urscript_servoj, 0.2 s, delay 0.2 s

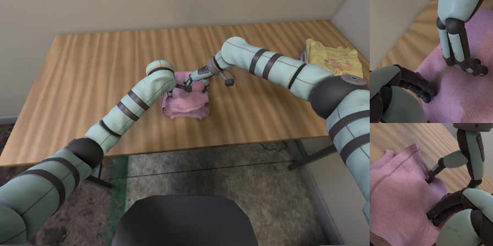R joints 75 34 -70 62 125 -61 -40, 582 -46 20, 1 3 -100, 11 99 3, 44, tips 12 11 105, 18 68 105, 3 68 105. L joints 47 13 -32 87 35 -99 76, 583 56 19, 3 0 -100, -100 -3 -3, 44, tips 13 -11 104, 18 -67 105, 4 -67 105. Torso joints 224. Base. Head 0 52. Camera 144 1 530, 49 0 -87, 0 -100 0
servoj([1.3023, 0.5961, -1.2186, 1.0778, 2.1840, -1.0600, -0.6940]) # right
rq_move(114) # right
set_thumb([0.012, 0.011, 0.105]) # right
set_index([0.018, 0.068, 0.105]) # right
set_middle([0.003, 0.068, 0.105]) # right
servoj([0.8270, 0.2300, -0.5636, 1.5195, 0.6160, -1.7360, 1.3345]) # left
rq_move(116) # left
set_thumb([0.013, -0.011, 0.104]) # left
set_index([0.018, -0.067, 0.105]) # left
set_middle([0.004, -0.067, 0.105]) # left
set_torso([0.224])
set_base([0.000, 0.000, 0.0000])
set_head([0.0000, 0.9061])

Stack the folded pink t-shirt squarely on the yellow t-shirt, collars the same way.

servoj([1.3021, 0.5972, -1.2191, 1.0805, 2.1828, -1.0583, -0.6928]) # right
set_thumb([0.013, 0.010, 0.105]) # right
set_index([0.018, 0.068, 0.106]) # right
set_middle([0.004, 0.068, 0.106]) # right
servoj([0.8230, 0.2309, -0.5672, 1.5204, 0.6123, -1.7309, 1.3349]) # left
rq_move(108) # left
set_thumb([0.013, -0.008, 0.105]) # left
set_index([0.017, -0.067, 0.105]) # left
set_middle([0.003, -0.068, 0.105]) # left
set_base([-0.007, -0.003, 0.0034])
set_head([-0.0019, 0.9061])
